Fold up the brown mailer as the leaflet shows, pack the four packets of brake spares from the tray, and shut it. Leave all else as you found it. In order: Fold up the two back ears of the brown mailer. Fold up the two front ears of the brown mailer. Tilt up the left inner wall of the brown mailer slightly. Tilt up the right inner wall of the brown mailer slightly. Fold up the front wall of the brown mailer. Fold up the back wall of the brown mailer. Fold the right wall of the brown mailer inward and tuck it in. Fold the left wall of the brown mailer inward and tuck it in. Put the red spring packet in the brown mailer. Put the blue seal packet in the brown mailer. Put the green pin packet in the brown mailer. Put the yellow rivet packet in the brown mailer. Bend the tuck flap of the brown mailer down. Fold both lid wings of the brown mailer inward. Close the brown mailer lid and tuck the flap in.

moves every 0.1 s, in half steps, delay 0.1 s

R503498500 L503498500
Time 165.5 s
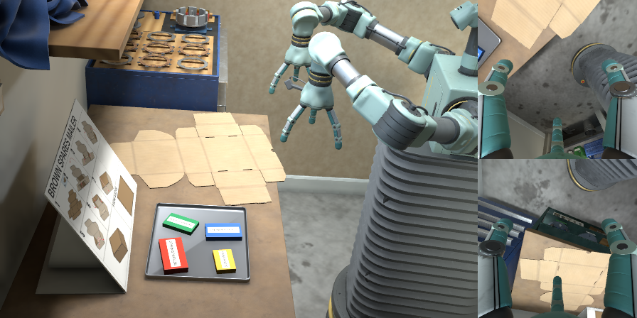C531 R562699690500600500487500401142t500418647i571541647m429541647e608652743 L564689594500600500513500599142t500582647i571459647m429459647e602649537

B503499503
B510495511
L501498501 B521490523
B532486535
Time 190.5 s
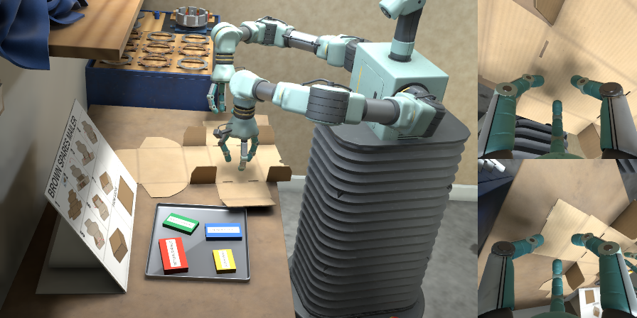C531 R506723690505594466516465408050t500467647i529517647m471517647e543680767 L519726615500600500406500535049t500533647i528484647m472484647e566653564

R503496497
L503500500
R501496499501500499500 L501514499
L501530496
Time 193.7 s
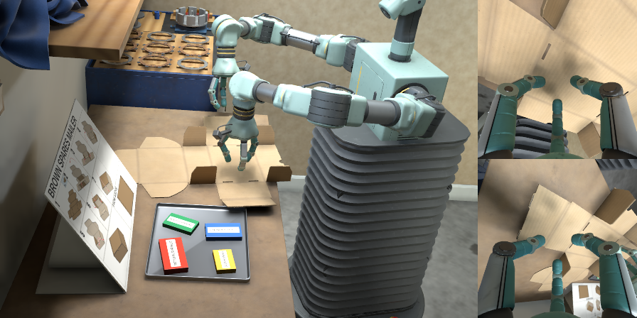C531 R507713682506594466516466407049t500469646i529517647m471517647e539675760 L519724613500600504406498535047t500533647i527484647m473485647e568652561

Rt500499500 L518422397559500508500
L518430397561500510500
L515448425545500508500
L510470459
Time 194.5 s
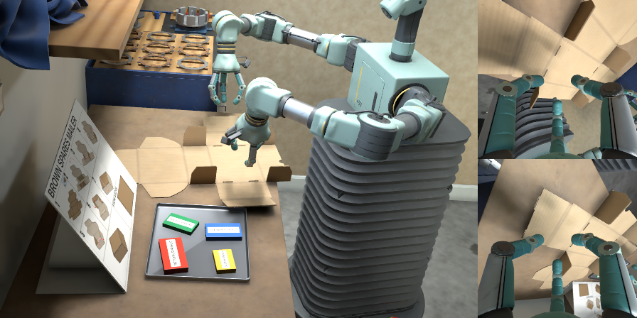C531 R507712684506594466516466407050t500467647i529517647m471517647e540674762 L522706595492590542407478530050t500534647i528483647m472484647e589657537

R508496458510488504500t500492500i507504500m493504500 L524498504508500500500
R514494418518476507500t500483500i514508500m486508500 L547500510516500501500
R519494381526466511500t500477500i520511500m480512500 L565500514521500501500
R520492368527464513500 L571502511523498503500
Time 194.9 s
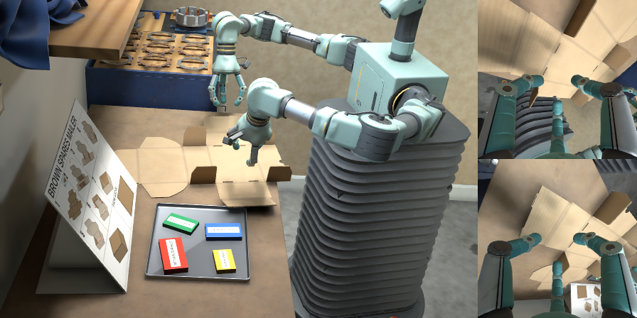C531 R507712680506595470520469407064t500459647i535520647m466520647e537672757 L524706596493589544407477530050t500534647i528483647m472484647e591658535

R523494366528462514500 L572500512524498504500
R522494367528462514500m496502499 L571502514523500503500e556530463
R522494370528462514500 L568504517521500504500e555528467
R520498371527464513500t500499500 L562510517520500503500
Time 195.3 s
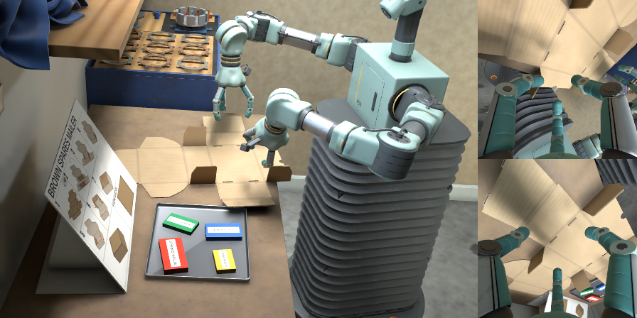C531 R510711659504599486541486410098t500443647i549528647m451529647e529664733 L535707598490583555408472526050t500534647i528483647m472484647e601664528

R519512378526466511500 L554518517516500501500
R516532390524468513500 L544524515513500501500
R512562419520476511500 L534528514
R505584449513484510500 L527530515
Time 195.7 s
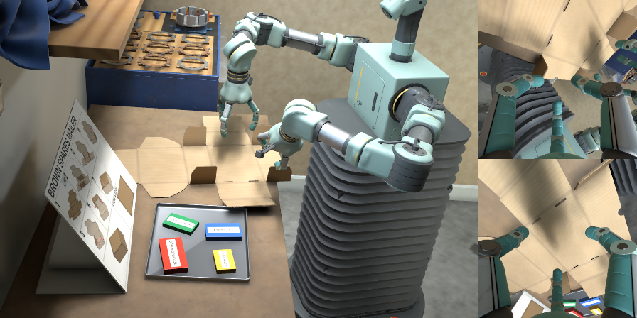C531 R514714637498600503560504420099t500442647i550529647m450529646e529658702 L545710600489577563408468523050t500534647i528483647m472484647e610669524

R501598479509492506500 L521530515503500500500
R499598493 L518530515
R499582501 L516532513
R501560501500500503500 L516530513
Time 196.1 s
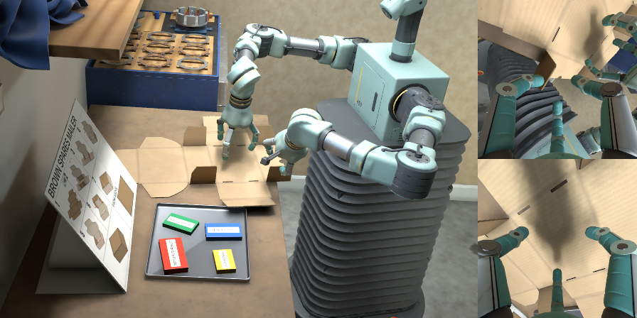C531 R514729632494599508564510424099t500442647i550529647m450529646e529667697 L548715603489575565408468522050t500534647i528483647m472484647e611672523

R501534501 L509518520
R503522503i500501500 L502502533
L493490547
Ri500503501m499502501 L488488558
